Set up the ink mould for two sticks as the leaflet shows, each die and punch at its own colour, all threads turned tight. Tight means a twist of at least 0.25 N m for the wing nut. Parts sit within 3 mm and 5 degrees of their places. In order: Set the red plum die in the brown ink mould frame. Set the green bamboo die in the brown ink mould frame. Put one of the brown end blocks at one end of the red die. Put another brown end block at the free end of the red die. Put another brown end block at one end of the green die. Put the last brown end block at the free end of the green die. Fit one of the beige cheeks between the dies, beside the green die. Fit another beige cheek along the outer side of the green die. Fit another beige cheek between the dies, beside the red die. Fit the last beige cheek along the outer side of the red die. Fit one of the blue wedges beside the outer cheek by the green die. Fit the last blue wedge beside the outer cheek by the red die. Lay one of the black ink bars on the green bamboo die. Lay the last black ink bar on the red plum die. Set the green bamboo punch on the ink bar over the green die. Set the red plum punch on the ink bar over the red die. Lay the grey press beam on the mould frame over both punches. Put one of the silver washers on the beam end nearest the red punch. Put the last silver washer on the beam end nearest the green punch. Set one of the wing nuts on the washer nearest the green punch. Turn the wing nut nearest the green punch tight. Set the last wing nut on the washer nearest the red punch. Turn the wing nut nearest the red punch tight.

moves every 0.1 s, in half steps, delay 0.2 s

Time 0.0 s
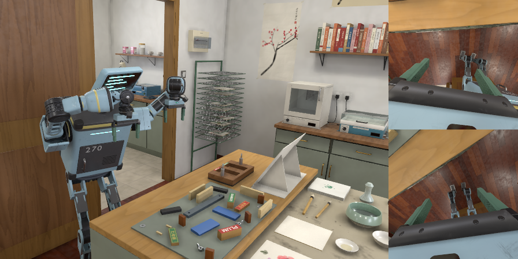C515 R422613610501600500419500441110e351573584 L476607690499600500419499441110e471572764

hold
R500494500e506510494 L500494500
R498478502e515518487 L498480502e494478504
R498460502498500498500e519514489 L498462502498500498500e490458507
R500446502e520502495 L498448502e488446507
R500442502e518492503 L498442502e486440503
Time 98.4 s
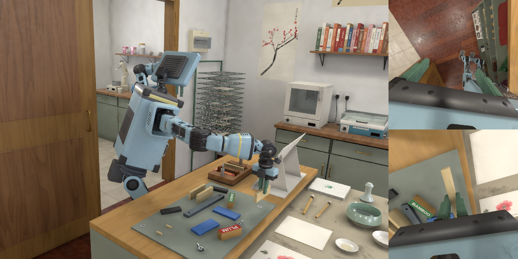C515 R585658582500600500571499429013e510600580 L478588821500600499532499405110e403548834

R450470615502530500500
R454468617502532500500
R464466618502536500500
R473466620502538500500
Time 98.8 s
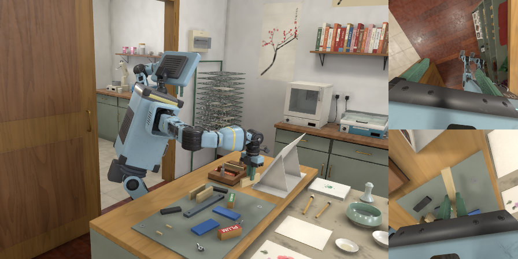C515 R576653604501600500555499417013e503598577 L478588821500600499532499405110e403548834

R481470623502542500500e545498524
R489478625502544500500e556496533
R497486626502546500500
R499496628500550500500
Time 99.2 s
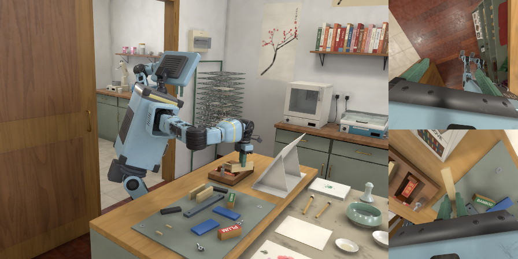C515 R572646630502600500527500404013e512598581 L478588821500600499532499405110e403548834

R505500628500552498500
R509500628500554498500e578502574
R513500625502554498500e577500584
R517500625502554498500e571502592
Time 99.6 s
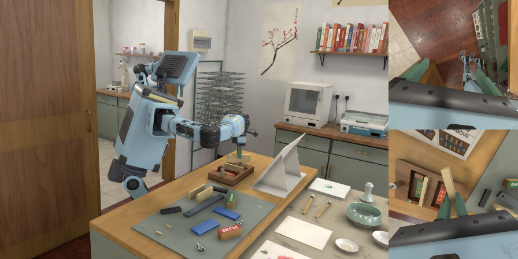C515 R573646658503600499489499401013e529599595 L478588821500600499532499405110e403548834

R521502619500554498500e563502597
R522504611500550498500
R517520583500538498500
R511534553502526498500
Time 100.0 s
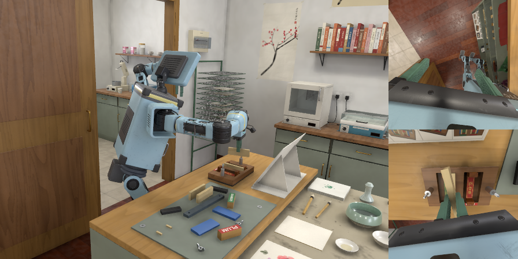C515 R577646684503600498451499413013e543599617 L478588821500600499532499405110e403548834

R503546524502514500500
R500554506
R500556500
R500554500
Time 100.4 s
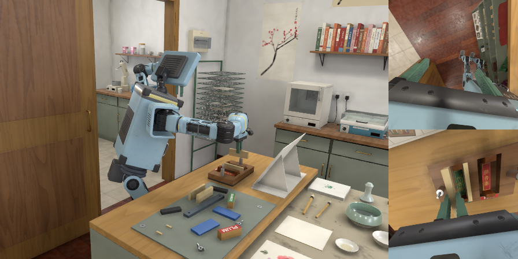C515 R578656692503600498441500419013e545604623 L478588821500600499532499405110e403548834

R500540500
R500526500e500504500
R500512500
hold
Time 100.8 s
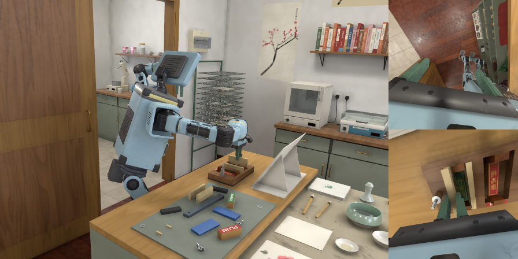C515 R579665692503600498441500419013e545608623 L478588821500600499532499405110e403548834

hold
R500500500
R500504498
R500508498
R500508500
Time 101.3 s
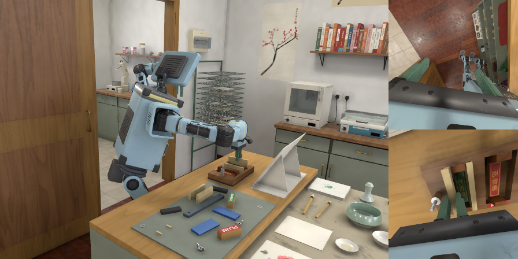C515 R579666692503600498441500419013e545608623 L478588821500600499532499405110e403548834

R500506502
R500506502
R498506500
hold
